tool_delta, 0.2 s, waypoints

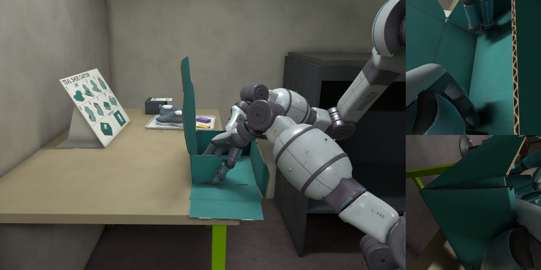R 46 409 1181, -68 70 20, -11 17 -98, 7, tips 21 47 151, 30 74 152, 6 74 154. L 35 412 935, -40 89 -21, 55 5 -83, 14, tips 20 -41 153, 28 -75 153, 6 -76 154. Base. Camera 1217, 0 29 96, 100 -1 0

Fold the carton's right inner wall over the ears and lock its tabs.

R514502517500488500499t501502500i500502502m500497499 L506503521496501502501t501500500i502500501m500500500 B500500500
